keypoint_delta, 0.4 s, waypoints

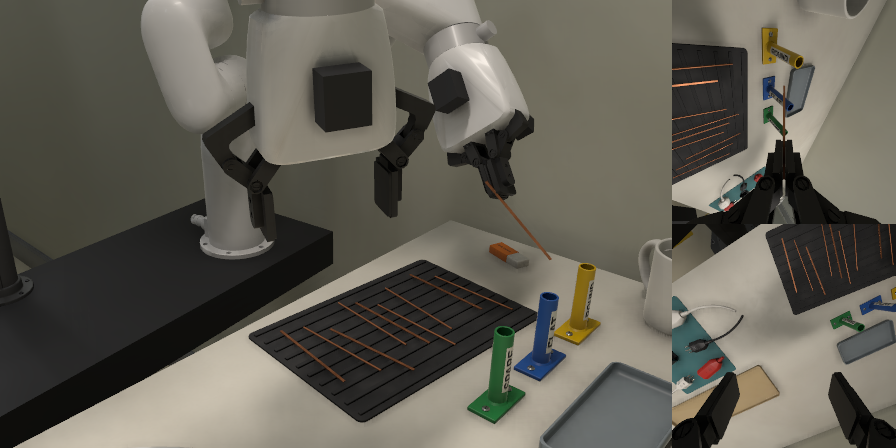R -7 202 481, 3 100 7, 94 -5 33, 89. L 179 263 717, 21 72 -66, 65 -61 -46, 2. Camera 445, 0 41 91, 100 0 0

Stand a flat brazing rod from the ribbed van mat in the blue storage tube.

L540468455481515508475493487
